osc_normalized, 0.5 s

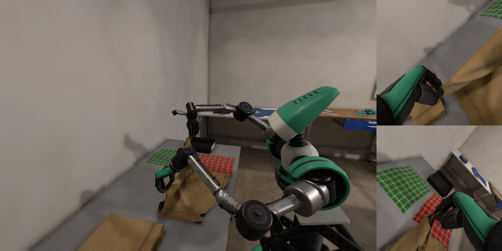R 634 -238 273, 0 1 -100, 9 -100 -1, 0, tips 14 48 121, 22 56 125, 4 56 125, -12 51 122, -27 53 109. L 668 180 160, 1 0 -100, -99 15 -1, 0, tips 15 -44 122, 19 -59 125, 3 -57 125, -13 -52 122, -28 -54 109. Base. Camera 411 884 681, 20 -94 -29, -98 -20 -1

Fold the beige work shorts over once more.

[0.014, 0.000, 0.016, -0.274, -0.124, 0.252, 1.00, 0.000, 0.000, 0.000, 0.000, 0.000, 0.000, 0.000, 0.000, 0.000, 0.000, 0.000, 0.000, 0.000, 0.000, 0.000, 0.000, 0.000, 0.000, 0.000, 0.000, 0.000, 1.00, 0.000, 0.000, 0.000, 0.000, 0.000, 0.000, 0.000, 0.000, 0.000, 0.000, 0.000, 0.000, 0.000, 0.000, 0.000, 0.000, 0.000, 0.000]
